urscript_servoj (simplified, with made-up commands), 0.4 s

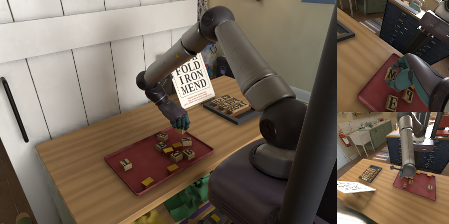R joints 15 61 29 77 142 -90 17, 509 -66 72, 5 -24 -97, -98 -22 0, 18, tips 15 24 124, 16 69 125, 6 45 63, -10 43 56, -22 42 51. Torso joints 747. Base. Camera -162 501 636, 70 -52 -49, -62 -79 -3
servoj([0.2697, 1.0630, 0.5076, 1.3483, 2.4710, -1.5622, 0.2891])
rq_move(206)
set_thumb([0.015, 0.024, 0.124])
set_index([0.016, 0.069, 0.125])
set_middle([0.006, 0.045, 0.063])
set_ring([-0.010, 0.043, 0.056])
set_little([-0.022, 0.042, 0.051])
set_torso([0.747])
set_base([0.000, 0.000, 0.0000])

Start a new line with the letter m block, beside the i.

servoj([0.4182, 0.8746, 0.4955, 1.6789, 2.0909, -1.2997, -0.1155])
rq_move(247)
set_thumb([0.016, 0.037, 0.121])
set_index([0.017, 0.056, 0.122])
set_ring([-0.010, 0.044, 0.056])
set_little([-0.022, 0.042, 0.050])
set_base([0.000, 0.000, 0.0001])
